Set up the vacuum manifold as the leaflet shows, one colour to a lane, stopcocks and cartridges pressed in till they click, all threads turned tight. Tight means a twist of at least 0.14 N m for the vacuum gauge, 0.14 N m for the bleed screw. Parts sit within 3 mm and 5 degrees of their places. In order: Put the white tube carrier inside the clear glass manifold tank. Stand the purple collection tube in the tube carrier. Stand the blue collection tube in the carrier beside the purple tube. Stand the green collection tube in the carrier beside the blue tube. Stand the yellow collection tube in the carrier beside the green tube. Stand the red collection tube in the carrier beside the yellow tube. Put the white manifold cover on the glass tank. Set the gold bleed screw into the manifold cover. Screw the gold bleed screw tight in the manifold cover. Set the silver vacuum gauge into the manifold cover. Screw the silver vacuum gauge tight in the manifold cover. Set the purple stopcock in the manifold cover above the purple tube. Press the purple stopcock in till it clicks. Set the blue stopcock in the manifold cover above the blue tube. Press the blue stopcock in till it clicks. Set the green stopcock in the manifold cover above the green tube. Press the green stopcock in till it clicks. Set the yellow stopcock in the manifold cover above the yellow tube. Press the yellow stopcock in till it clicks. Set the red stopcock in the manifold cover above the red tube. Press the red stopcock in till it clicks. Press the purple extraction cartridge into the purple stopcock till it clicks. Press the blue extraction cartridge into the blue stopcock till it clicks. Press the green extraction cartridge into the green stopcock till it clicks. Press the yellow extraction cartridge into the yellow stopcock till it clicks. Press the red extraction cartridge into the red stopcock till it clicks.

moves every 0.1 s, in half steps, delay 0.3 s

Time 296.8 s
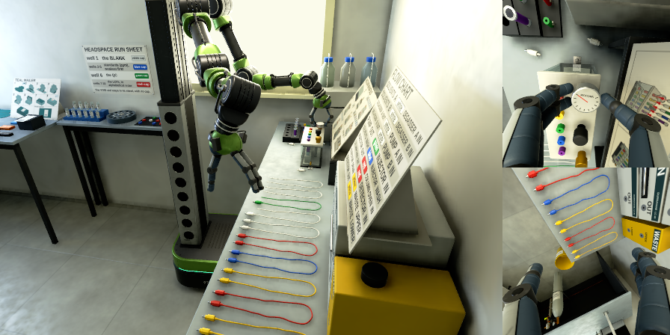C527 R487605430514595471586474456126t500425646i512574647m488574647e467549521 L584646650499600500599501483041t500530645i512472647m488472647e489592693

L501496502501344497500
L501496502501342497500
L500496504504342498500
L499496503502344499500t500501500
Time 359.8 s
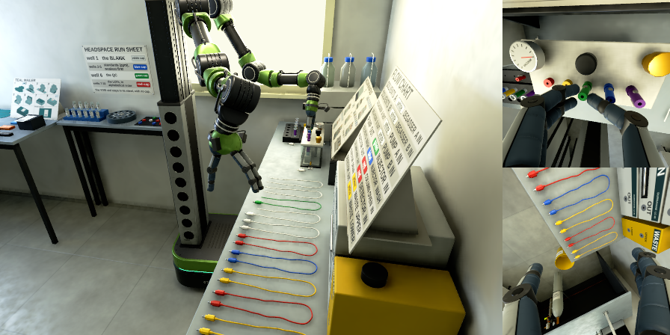C527 R486605430514595471586474456126t500425646i512574647m488574647e467549521 L566645630498598518473517405011t500509641i512482645m488480647e499585683

L505472515465500501500t500511502
L508476527461500501500t500505500
L513484534463500502500t500497498
L511492533472500502500t500494499i500500501
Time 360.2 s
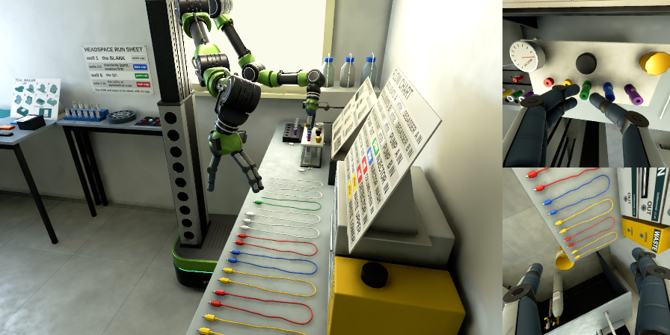C527 R487605430514595471586474456126t500425646i512574647m488574647e467549521 L567643631497599510473509404019t500517645i512482645m488480647e497587687

L507498521t500495500
L502502510t500498501i500500501
L499504503
L498506501t500500501
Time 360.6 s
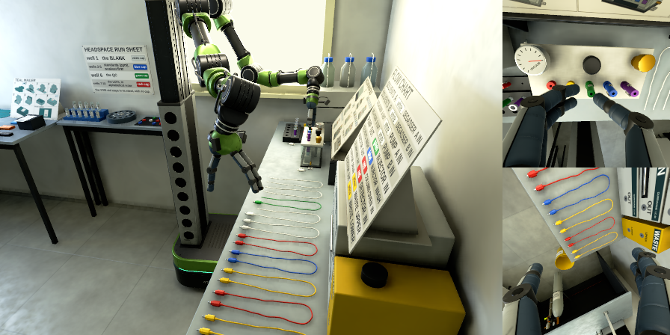C527 R486605430514595471586474456126t500425646i512574647m488574647e467549521 L568640634497600493473492404020t500518644i512482645m488480647e496589692

L499508503
L497512503t500500501
L498518505t500501502
L498524505t500502502
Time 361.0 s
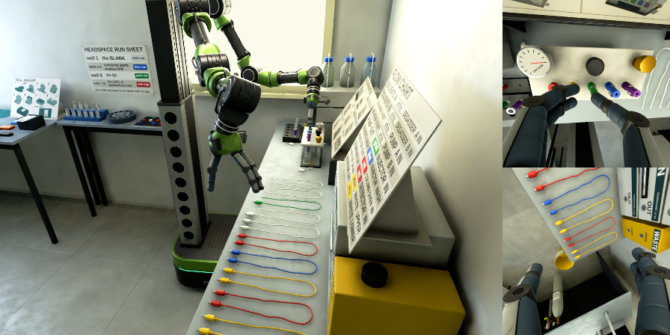C527 R487605430514595471586474456126t500425646i512574647m488574647e467549521 L569641635497599490473489404017t500515645i512482646m488480647e496589693

L498530505t500503503
L498534505t500505503
L498536505t500506503
L499538507t500508504
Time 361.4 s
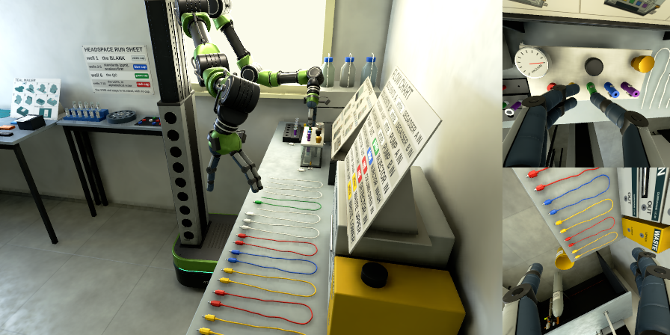C527 R486605431514595471586474456126t500425646i512574647m488574647e467549521 L569641635497599489473488404016t500514645i512482646m488480647e496589693

Lt500510504
Lt500512504
Lt500514505
Lt500514505
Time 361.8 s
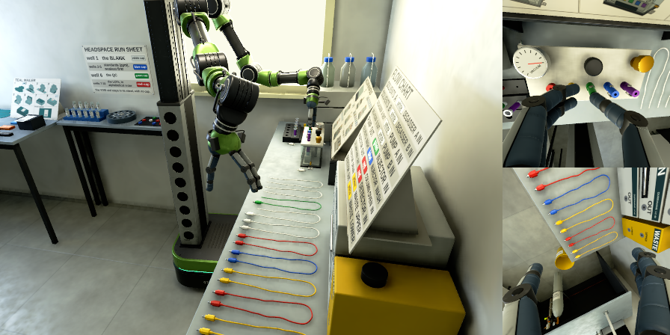C527 R486605431514595471586474456126t500425646i512574647m488574647e467549521 L569641635497599488473487405016t500514645i512482646m488480647e497589693

Lt500514505
L496534502t500507501i500497501
L496520502
L498502505506502499500t500508501i500498500
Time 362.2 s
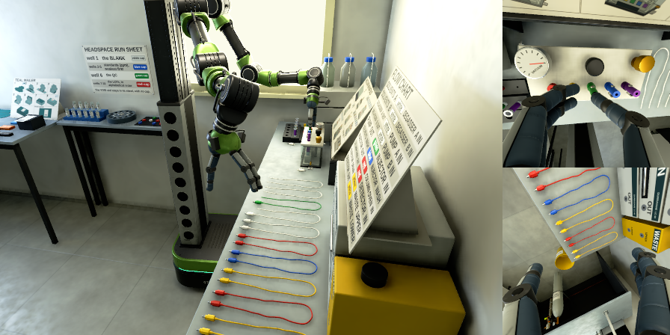C527 R486605431514595471586474456126t500425646i512574647m488574647e467548521 L569641635497599487473487405018t500516645i512482646m488480647e497589693

L499476522506516499500t500509502
L500454544505536497500t500510503
L501444564506556493500
L499454575506570489500t500499500
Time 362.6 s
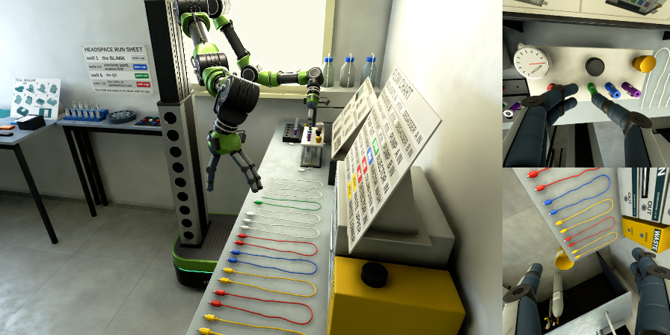C527 R486605430514595471586474456126t500425646i512574647m488574647e467549521 L569642635496599489472488405021t500517644i512480647m488480647e497589693

L503484573508572474500t500497499
L506508566509568458500t500496499
L508526565511562447500
L506532570511560442500
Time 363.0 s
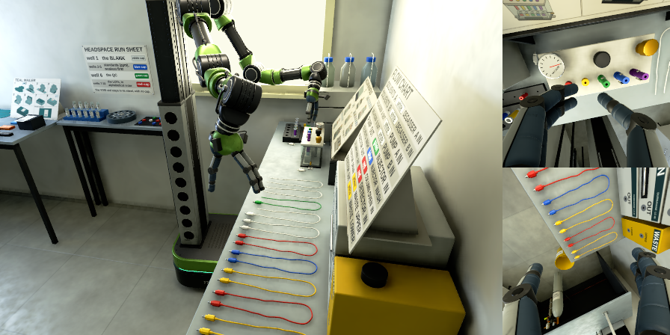C527 R487605430513595471586474456126t500425646i512574647m488574647e467549521 L570635644498600492445493417028t500525646i512480646m488480647e499588695

L505528577511562442500
L504524580514564445500
L498520572517568450500
L492516559522572457500
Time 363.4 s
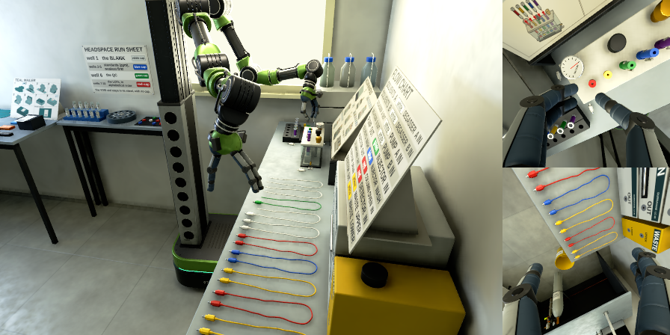C527 R487605430514595471586474456126t500425646i512574647m488574647e467549521 L571638655524597494421516441025t500522645i512480646m488480647e490593699

L485512549526574461500
L483508545529574467500
L478506548534574473500
L476506553536574479500
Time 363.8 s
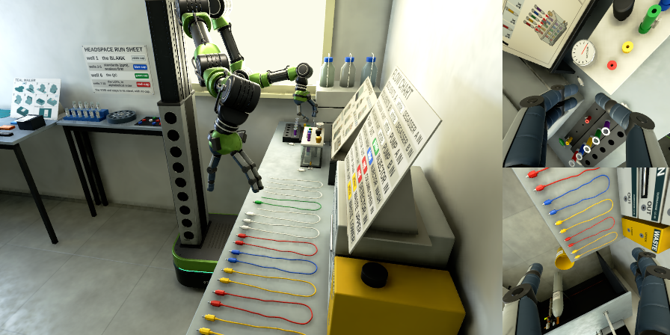C527 R486605431514595471586474456126t500425646i512574647m488574647e467549521 L572641665544589491413540470025t500522645i512480646m488480647e481596702

L480504566541574483500
L486500579543574489500
L495494590548572495500
L502488596549570502500
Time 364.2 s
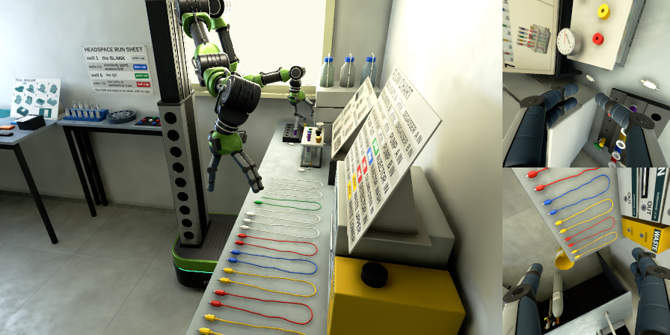C527 R487605430514595471586474456126t500425646i512574647m488574647e467549521 L569642673554583485419556519025t500522645i512480646m488480647e471599706

L510484594553568509500
L515480590551566516500
L518478582551566525500
L518476578550562532500
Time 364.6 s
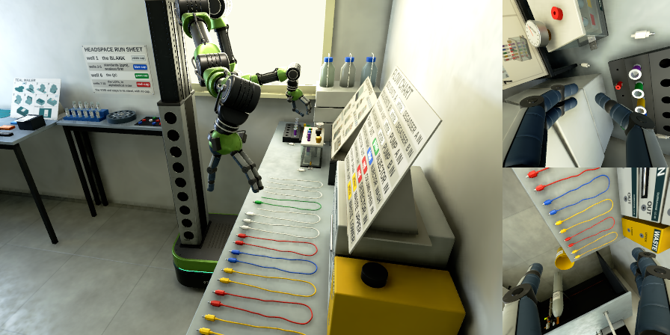C527 R486605431514595471586474456126t500425646i512574647m488574647e467549521 L568641687550585485437547562025t500522645i512480646m488480647e470599707

L518472573547560540500
L517476576542558544500
L519504584530564541500
L519540593515570533500
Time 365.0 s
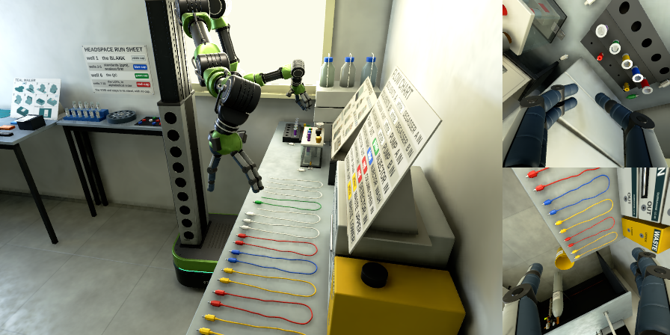C527 R487605430514595471586474456126t500425646i512574647m488574647e467549521 L571638700534594495461519590025t500522645i512480646m488480647e477598706

L518586595497574521500
L515614590484574512500
L510626575480566505500
L507620558480552500500
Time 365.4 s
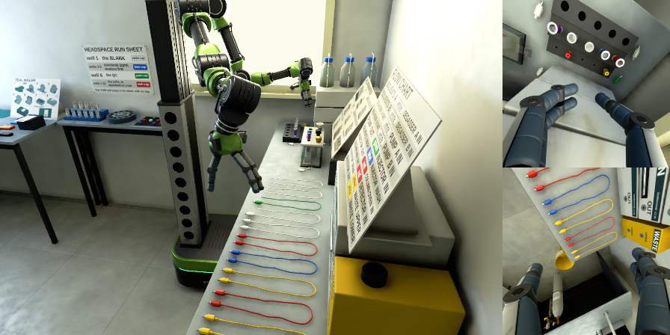C527 R487606430514595471586475456126t500425646i512574647m488574647e467549521 L574640713512599502493499600025t500522645i512480646m488480647e483596708

L505596535486536498500
L505570520489520496500
L503546507495510498500
L500530504
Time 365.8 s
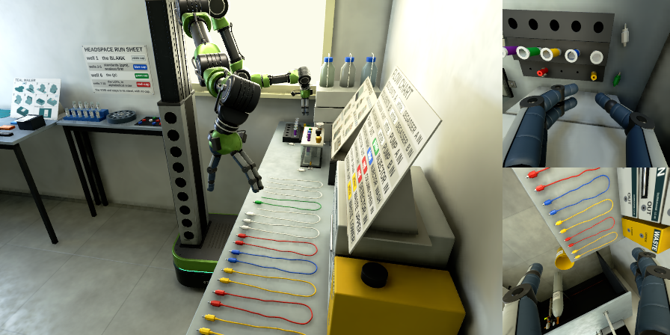C527 R486605431514595471586474456126t500425646i512574647m488574647e467549521 L575659725505599489527509596025t500522645i512480646m488480647e481597712

hold
hold
hold
hold
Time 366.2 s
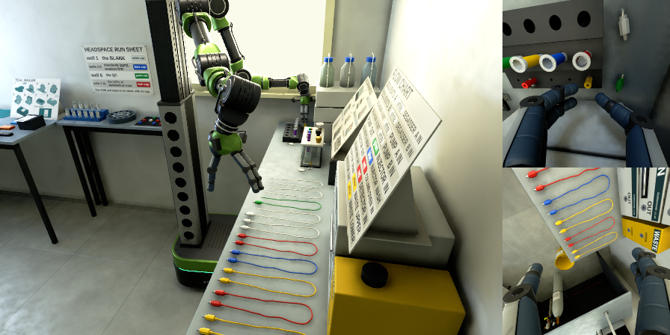C527 R487605430514595471586474456126t500425646i512574647m488574647e467549521 L576667726505599485534512593025t500522645i512480646m488480647e482597713

L498500501
hold
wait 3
L499514503
L499528503
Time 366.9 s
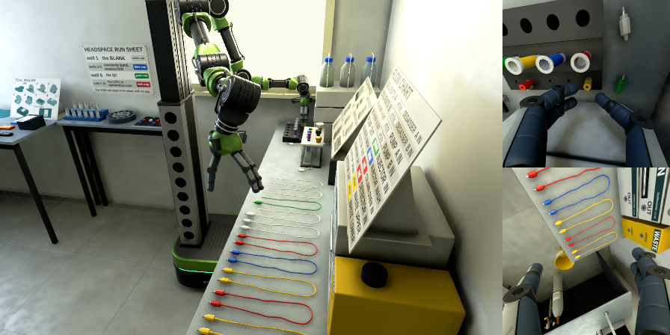C527 R487605430514595471586474456126t500425646i512574647m488574647e467549521 L576667726505599485534512593025t500522645i512480646m488480647e482597713

L499542503500502500500
L501542502
L501532502
hold
L498506501499500498500
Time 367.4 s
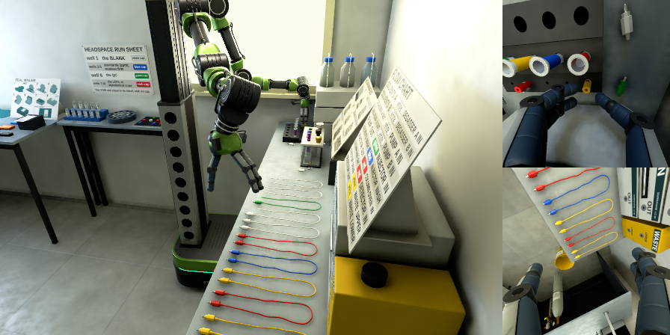C527 R486605430514595471586474456126t500425646i512574647m488574647e467549521 L576672726505599485534512593025t500522645i512480646m488480647e483596713

hold
hold
hold
L499498503t500494500i500507498
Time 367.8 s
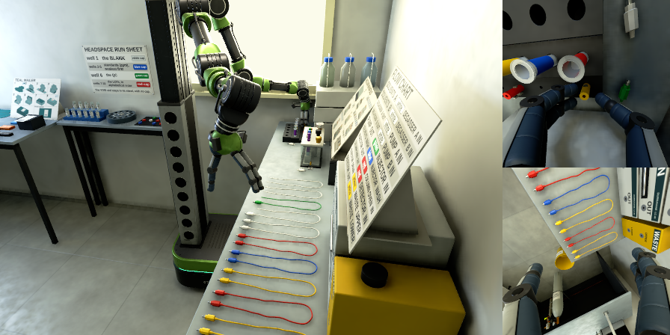C527 R487605430514595471586474456126t500425646i512574647m488574647e467549521 L576675726505599485534512593025t500522645i512480646m488480647e483596713

Lt500491498i500508498
Lt500491498i500508498
Lt500490497i500508497
Lt500492498i500508497
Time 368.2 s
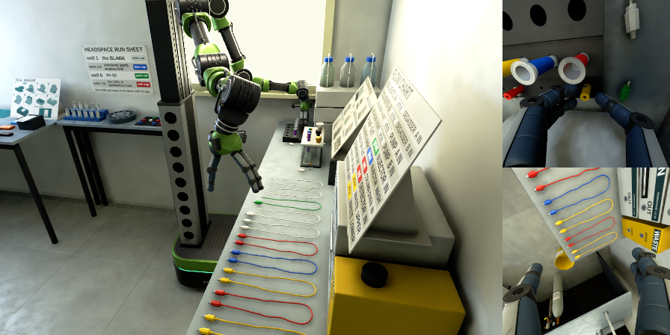C527 R486605430514595471586474456126t500425646i512574647m488574647e467549521 L576675726506599485534512593021t500519645i512482646m488480647e483596713

Lt500492498i500508497
Lt500491497
Lt500491496i500508497
hold
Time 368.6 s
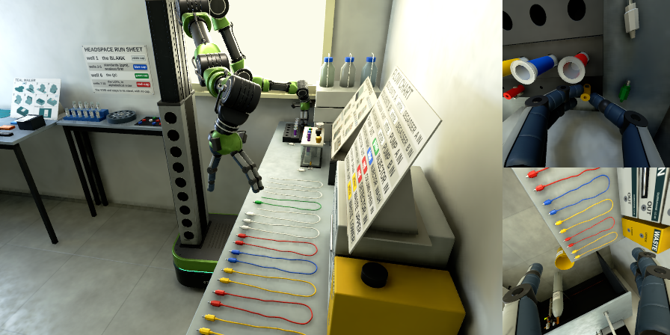C527 R487605430514595471586474456126t500425646i512574647m488574647e467549521 L576675726506599485534512593010t500511643i512488644m488480647e483596713

Li500509496
hold
hold
L499480503499498498500
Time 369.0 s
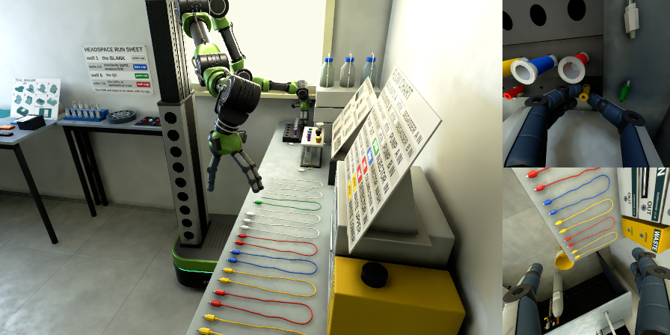C527 R487605430514595471586474456126t500425646i512574647m488574647e467549521 L576675726506599485534512593008t500508643i512487645m488480647e483596713

L498458501498494496500
L495420489499484498500
L491392476500472500500
L490368454501454502500
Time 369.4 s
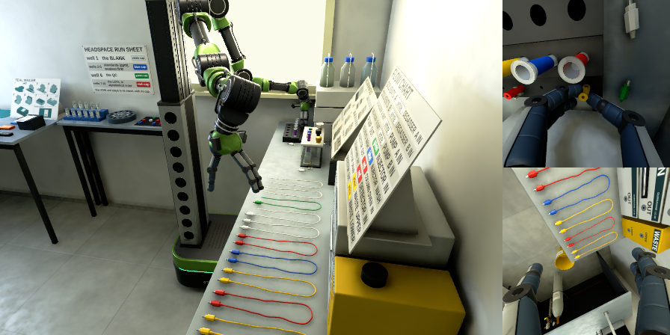C527 R487605430514595471586474456126t500425646i512574647m488574647e467549521 L576674726506599485534512593008t500508642i512487645m488480647e482597713

L489360437499438503500
L484370426497424499500
L477390421494418496500
L474426420489418485500
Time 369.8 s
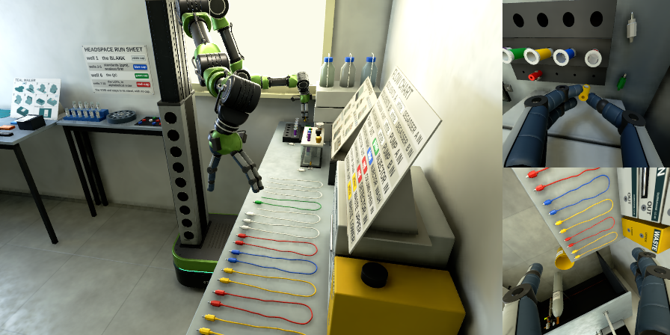C527 R486605431514595471586474456126t500425646i512574647m488574647e467549521 L575657721509599486518512598008t500508642i512487645m488480647e481597711

L477460421483422473500
L477490422476426467500
L479506426471428465500
L480512428465428468500
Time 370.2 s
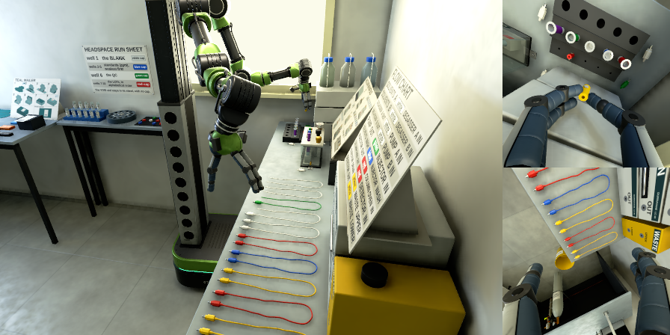C527 R487605430513595471586475456126t500425646i512574647m488574647e467549521 L573640709519597489476516596008t500508642i512487645m488480647e480597708

L483516429463426473500
L484514428461424478500
L484514428460422485500
L490510425459422492500
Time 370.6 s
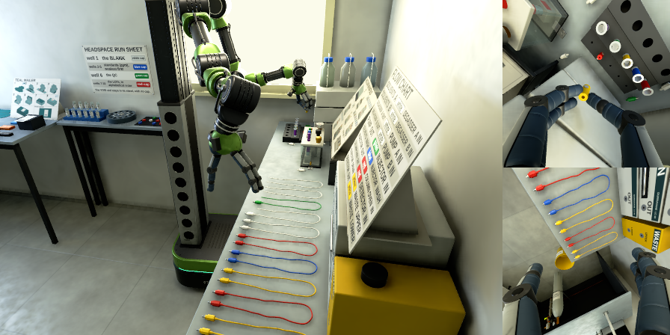C527 R486605431514595471586474456126t500425646i512574647m488574647e467549521 L571641696543590487446536576008t500508642i512487645m488480647e472599707

L492508425460422499500
L498504424463422506500
L503500426466420511500
L509496428469420519500
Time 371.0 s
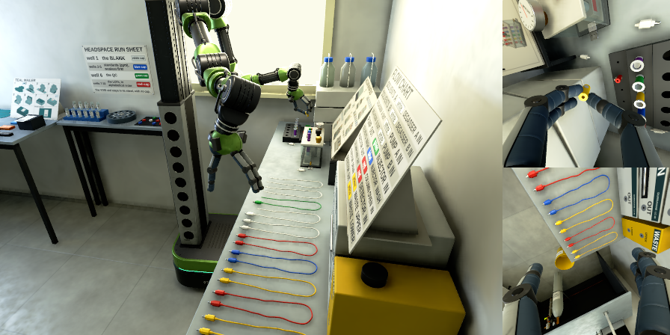C527 R487605430514595471586474456126t500425646i512574647m488574647e467549521 L569643684555583490425554538008t500508642i512487645m488480647e470599707

L509490430471420522500
L507486429473422528500
L502482428478422532500
L495478427483424539500
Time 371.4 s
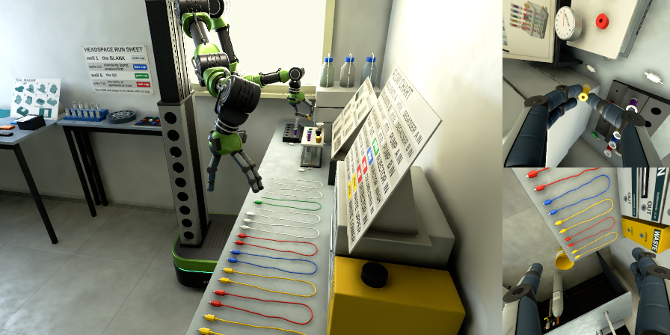C527 R487605430514595471586474456126t500425646i512574647m488574647e467549521 L570643672553585499415553493008t500508642i512487645m488480647e477598703

L491474427489424543500
L484472426496424544500
L479470426500424542500
L481476425502426532500
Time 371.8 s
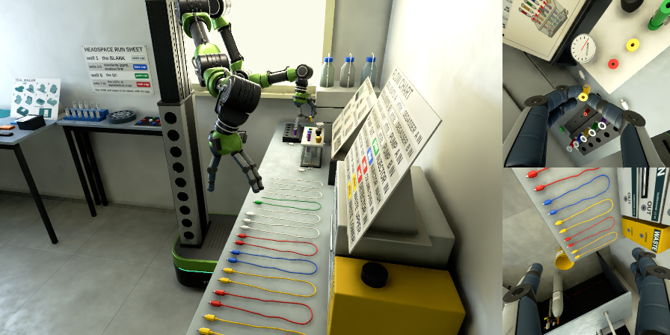C527 R487605430514595471586474456126t500425646i512574647m488574647e467549521 L571641660536593507420535451008t500508642i512487645m488480647e487594697

L484482428501430522500
L488492441499442512500
L493498457498456505500
L495506476498472501500
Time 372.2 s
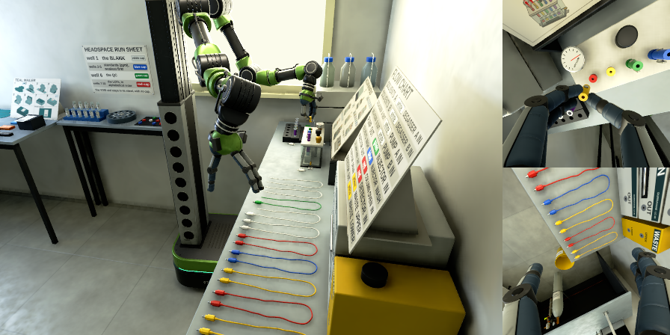C527 R487605430514595471586474456126t500425646i512574647m488574647e467549521 L568637650512598515437520425008t500508642i512487645m488480647e495590692

L498508486499484498500
L497508495499492498500
hold
hold
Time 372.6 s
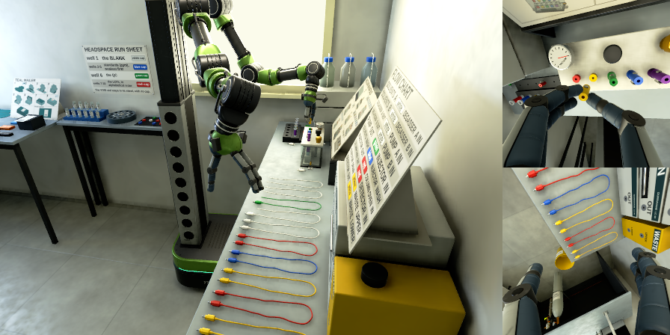C527 R486605430514595471586474456126t500425646i512574647m488574647e467549522 L567637641502598518461517410008t500508642i512487645m488480647e497588688

hold
hold
hold
hold
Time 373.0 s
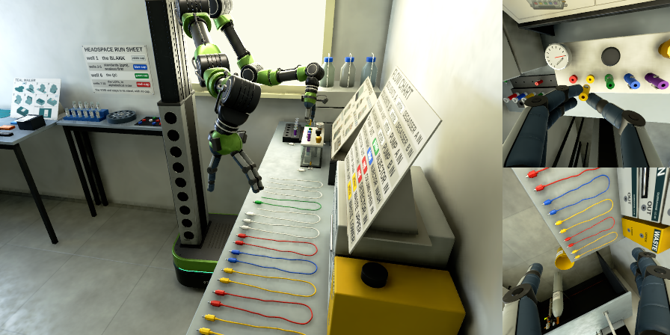C527 R487605430514595471586474456126t500425646i512574647m488574647e467549522 L567638640503598517463517409008t500508642i512487645m488480647e496588688

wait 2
L502504499499490503500
L505508497500480504500
L509514496501474506500
L506518495501476506500
L505518497501482506500
L502516499
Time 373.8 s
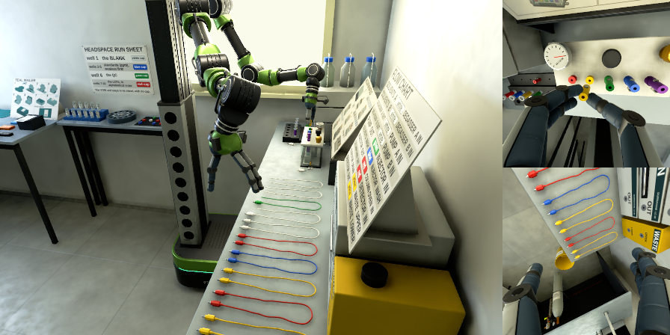C527 R487605430514595471586474456126t500425646i512574647m488574647e467549522 L568639640499598518470517406008t500508642i512487645m488480647e498587688

L500512500
L496508502500498500500
L495506504
L495504504
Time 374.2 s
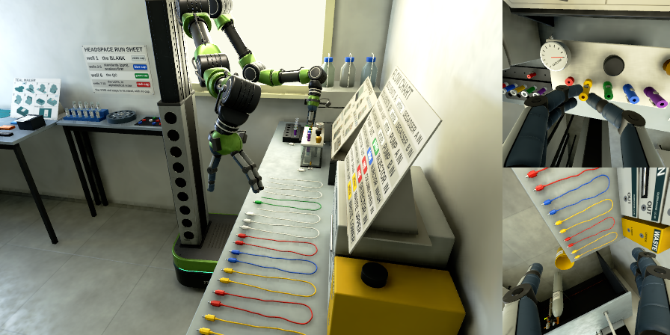C527 R487605430514595471586474456126t500425646i512574647m488574647e467549522 L569642639495598518477516404008t500508642i512487645m488480647e499586687

L497504503
L497504503
L497504503
L499506503
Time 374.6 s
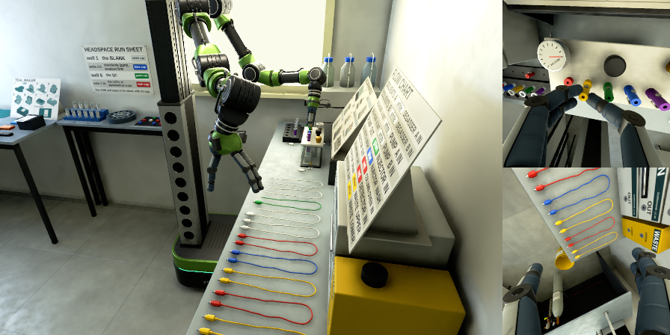C527 R487605430514595471586474456126t500425646i512574647m488574647e467549522 L568643639495598518477516404008t500508642i512487645m488480647e499586687

L499506503
L498508501
hold
hold
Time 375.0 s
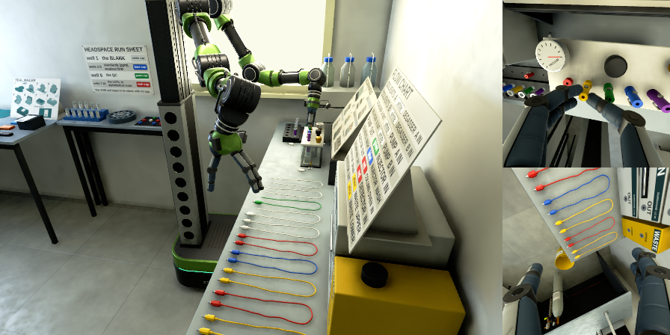C527 R487605430514595471586474456126t500425646i512574647m488574647e467549522 L569644639495598518477516404008t500508642i512487645m488480647e499586688

hold
Lt500504500i500496500
Lt500505500i500497499
Lt500505499i500497499
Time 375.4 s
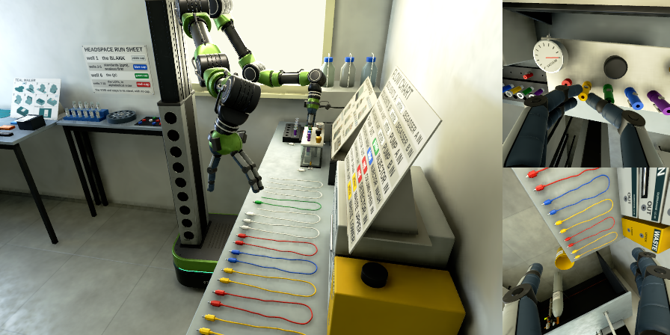C527 R486605430514595471586474456126t500425646i512574647m488574647e467549522 L568645639495598518477516404007t500507642i512486645m488480647e499586687

Lt500506500i500497499
Lt500507502i500497500
Lt500508504i500498501
Lt500506503i500500501
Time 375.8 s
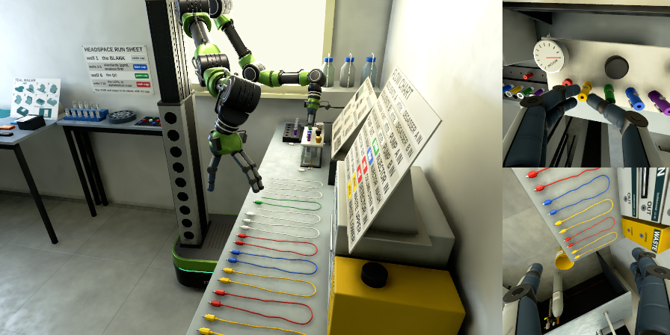C527 R487605431514595471586474456126t500425646i512574647m488574647e467549521 L569645639495598518477516404011t500509640i512483644m488480647e499586688

Lt500504503
Lt500503503
Lt500502503
hold
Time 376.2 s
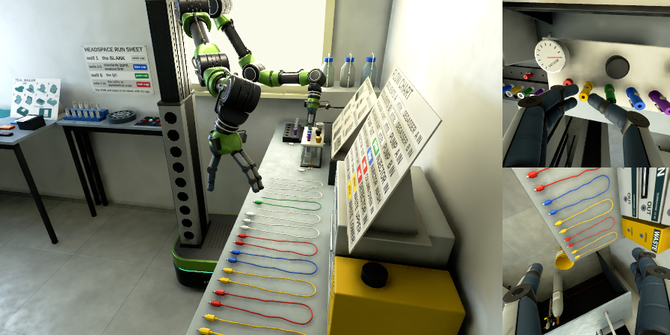C527 R487605431514595471586474456126t500425646i512574647m488574647e467549521 L569645640495598518477516404013t500510641i512481645m488480647e499586688

Lt500504502
Lt500506502
Lt500507502
L497496503496498500500t500510501
L497484503486498498500t500511501
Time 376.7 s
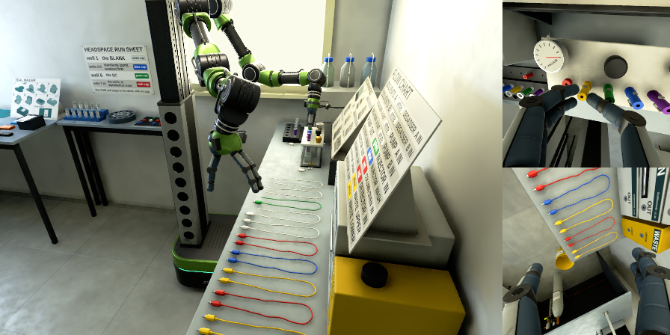C527 R486605430514595471586474456126t500425646i512574647m488574647e467549521 L568645639495598518477516404011t500509642i512481645m488480647e499586688

L500476509475498498500t500511500
L506472517465500496500t500508501
L509478529463500497500t500500501
L511484534465500496500t500495501i500500501
